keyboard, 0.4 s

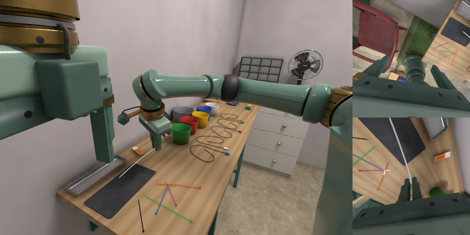R -52 306 513, 5 97 23, -61 -15 78, 7. L -101 125 132, 0 100 0, 30 0 95, 110. Camera 408, 2 37 93, 100 -4 0

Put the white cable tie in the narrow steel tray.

R> a73 f15 w13 q12 j8 x7
